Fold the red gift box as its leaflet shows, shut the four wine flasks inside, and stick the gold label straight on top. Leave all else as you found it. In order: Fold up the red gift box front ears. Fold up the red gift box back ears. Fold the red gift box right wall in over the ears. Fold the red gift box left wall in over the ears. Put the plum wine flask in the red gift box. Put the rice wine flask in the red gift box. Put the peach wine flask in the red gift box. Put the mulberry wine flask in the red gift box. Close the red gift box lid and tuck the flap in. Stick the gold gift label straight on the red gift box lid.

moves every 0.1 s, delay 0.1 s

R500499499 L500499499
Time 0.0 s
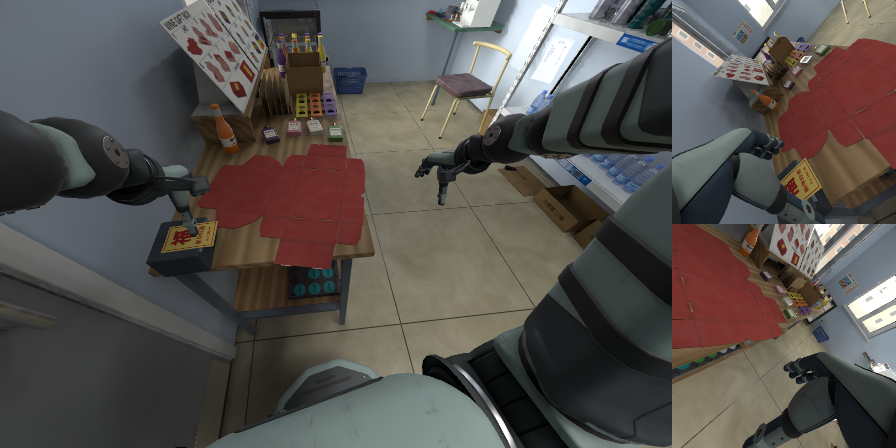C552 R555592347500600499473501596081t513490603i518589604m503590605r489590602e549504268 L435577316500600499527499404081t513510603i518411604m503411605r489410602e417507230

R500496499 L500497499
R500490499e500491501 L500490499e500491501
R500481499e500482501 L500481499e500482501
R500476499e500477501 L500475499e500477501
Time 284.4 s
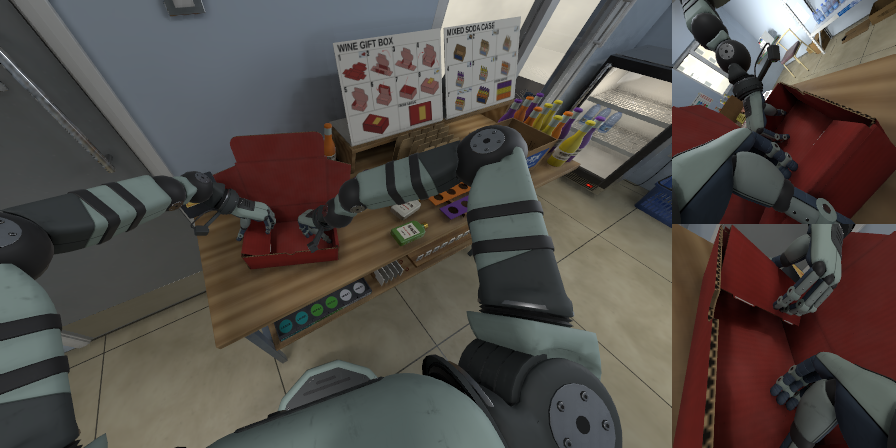C552 R480641347498600501427498568053t490479593i517544604m504543604r490546602e556552319 L449630343504600504401504490060t535527593i517455606m504455605r489454602e409550279

Ri498514504 L500506499501499512500t500498501
Ri502515504 Lt504502498m498500499
Ri505516504 Lt505503498m498500498
Ri505513503
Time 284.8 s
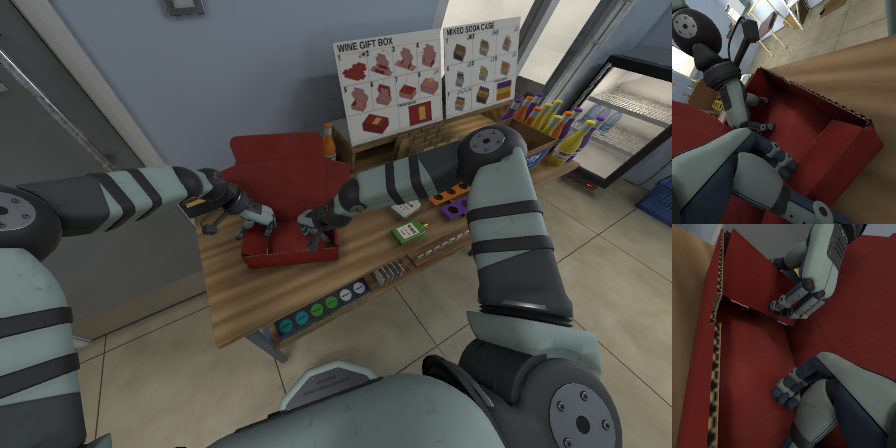C552 R480640347497600501427497568052t490479593i516543605m504543605r490546602e555552319 L447631343484598506402484489057t534524595i517455606m503454606r489454602e416544281

Ri505508501 Lt500502499m501500500
L501503499501499503500t495502499
Ri503508502 L499506498502498511500t494502499i501500499
R503514496i500509502 L498508497502497519500t492501499
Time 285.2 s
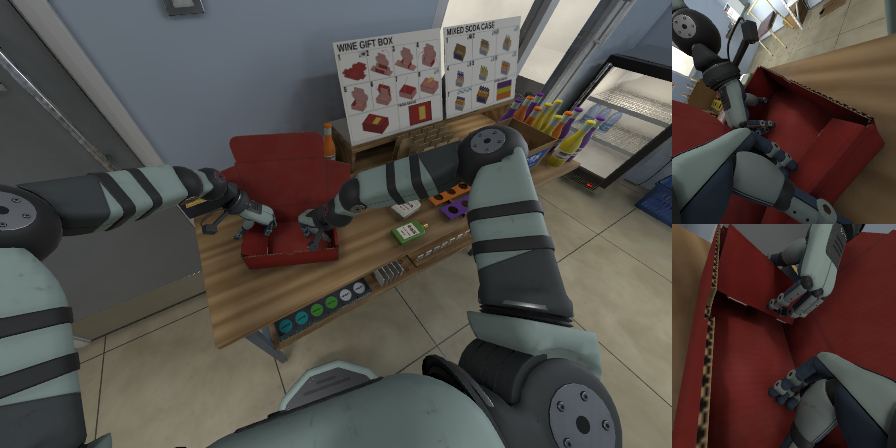C552 R480641347498600502427497569051t490479593i519541605m504542604r490546602e556552319 L447632342482598506402483489061t534528593i517454606m503454605r489454602e417543280

Ri498509502 L499508497502496524500t496499500
Ri498509502 L499507498502496525500t501498501m501501500
Ri497509502 L499504499502496523500
R504514498i497509502 L499502499502496521500
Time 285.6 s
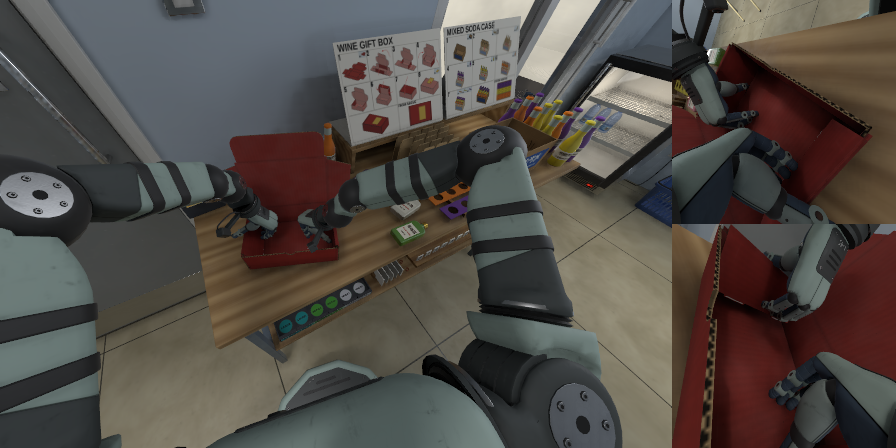C552 R480641347498600502427497569051t490479593i517541605m504542604r490546602e555552319 L444633342453588508413454484062t528528593i518454605m503453606r489454602e431537282

Ri498509502 L496503499502496520500t486499503i499500501m499502499
Ri500509502 L494505499502496519500i498502500m499504498e532506505
Ri503509502 L492506500500496517500t484499501i498505500m499506497e527511506
Ri504508503 L491507500499496515500t493502498i498505499m500507497e521514507
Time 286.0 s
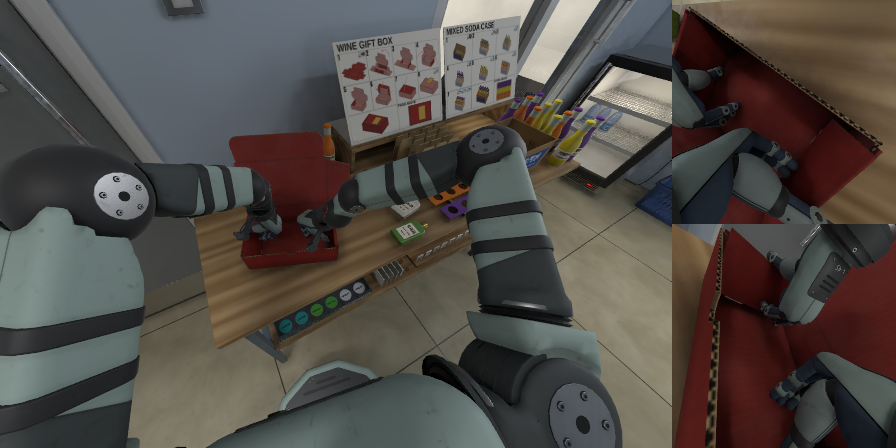C552 R479641346497600501427497568051t490479593i516541605m504543604r490546602e554552319 L443634341430571507430432478059t521524597i518453606m503453606r489454602e446536283

Ri504508502 L490506501499497512500t498504497i499505499e515514507
Ri505508502 L490504501499498509500t503502499i500505498m501503500e509511505
Ri503508501 Lt504501500i502500499m502499501
Ri501509501 Li504494501m502495503
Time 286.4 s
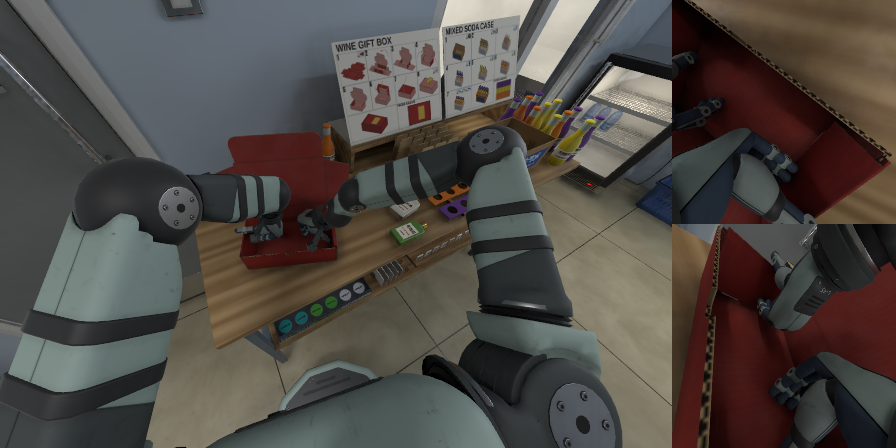C552 R479640347497600502427497569052t491479593i519543605m504544605r490546602e554552319 L441635341419558504443421477058t515527595i516456606m503458604r489454602e452541285

Rt500498499i498509501 Lt502500500i505492501m503492504
Rt500498498i497510501 Li505494500m502489505
Rt500497498i497510502 Li500501499m500488505
Rt500497497i496509503 L495503498i497504499m496487505
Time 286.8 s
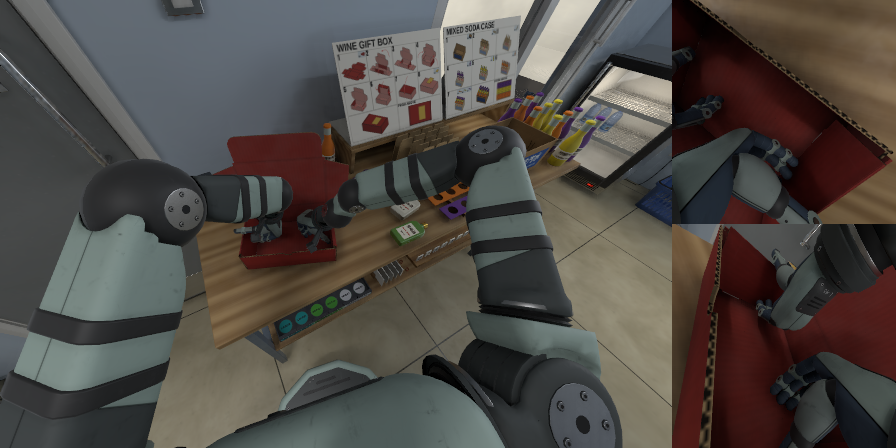C552 R479641347497600502427497568054t491479594i518546604m504544604r490546602e554552319 L441635342418557504444421477062t518527596i521449606m505455605r489454602e453541285

Rt500498499i497502502 Li496505500
Lm495493503
Rt503501502i503498501 Lm496502500
Ri503498501 Li499503499m501509497
